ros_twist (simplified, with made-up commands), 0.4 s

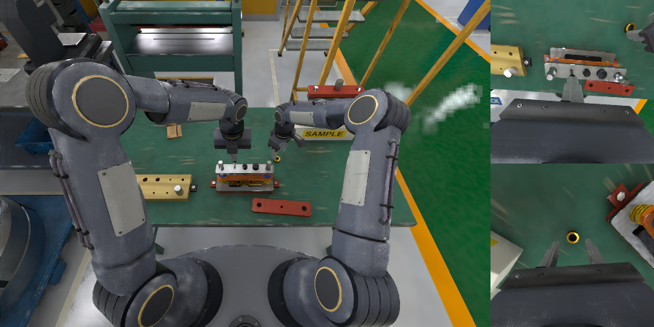R 573 -143 61, 0 0 -100, -71 71 0, 51. L 454 38 193, 1 0 -100, 0 -100 0, 0. Base. Head 0 56. Camera 42 0 767, 56 0 -83, 0 -100 0

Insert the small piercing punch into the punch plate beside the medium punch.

right_twist: {linear: {x: 0.001, y: 0.000, z: -0.001}, angular: {x: 0.00, y: 0.00, z: 0.00}}
right_gripper: {position: 0.051}
left_twist: {linear: {x: 0.001, y: 0.001, z: -0.075}, angular: {x: 0.00, y: 0.00, z: 0.00}}
left_gripper: {position: 0.000}
cmd_vel: {linear: {x: 0.000, y: 0.000}, angular: {z: 0.000}}
head: {pan: 0.00, tilt: 0.00}
